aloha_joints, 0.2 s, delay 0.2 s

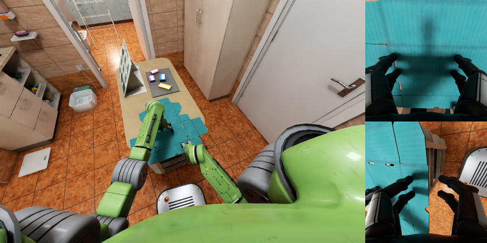R joints -26 -53 42 110 146 90 -8, 343 -108 868, 42 5 -91, -90 -11 -42, 49, tips 18 -33 147, 18 33 147, -18 33 147, -18 -33 147. L joints -22 -4 66 33 38 -116 158, 502 22 876, 0 0 -100, 13 -99 0, 111, tips 18 63 147, 18 -64 146, -18 -64 146, -18 63 146. Torso joints 769. Base. Head -14 57. Camera 94 -18 1603, 53 -13 -84, -24 -97 0
[-0.391, -0.078, 1.152, 0.571, 0.671, -2.018, 2.763, 0.88, 0.018, 0.063, 0.147, 0.018, -0.064, 0.146, -0.018, -0.064, 0.146, -0.018, 0.063, 0.146, -0.447, -0.925, 0.740, 1.917, 2.540, 1.571, -0.135, 0.39, 0.018, -0.033, 0.147, 0.018, 0.033, 0.147, -0.018, 0.033, 0.147, -0.018, -0.033, 0.147, 0.769, 0.000, 0.000, 0.000, -0.245, 0.993]

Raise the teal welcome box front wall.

[-0.386, -0.079, 1.125, 0.576, 0.659, -1.986, 2.741, 0.84, 0.018, 0.063, 0.147, 0.018, -0.060, 0.147, -0.018, -0.062, 0.147, -0.018, 0.063, 0.146, -0.438, -0.914, 0.744, 1.907, 2.541, 1.579, -0.148, 0.39, 0.018, -0.033, 0.147, 0.018, 0.033, 0.147, -0.018, 0.033, 0.147, -0.018, -0.033, 0.147, 0.768, 0.000, 0.000, 0.000, -0.244, 0.993]
